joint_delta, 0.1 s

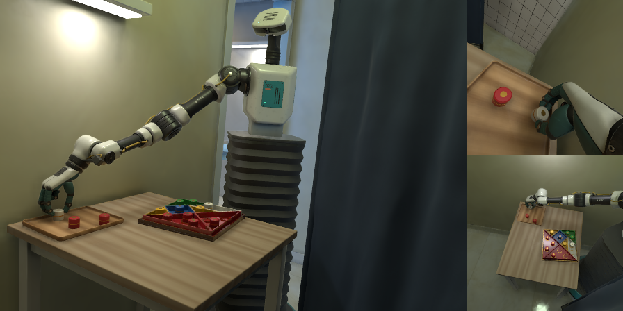R joints 21 46 42 31 -41 21, 400 -720 837, 0 0 -100, 67 -74 0, 27, tips 15 23 124, 24 66 126, 6 65 125, -10 40 66, -22 39 60. Torso joints 426. Base. Camera 1508 -287 1206, -99 10 -14, 9 99 9

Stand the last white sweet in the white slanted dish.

R494504512501493507485t500504499i500497500m500499500r500500500l500500500
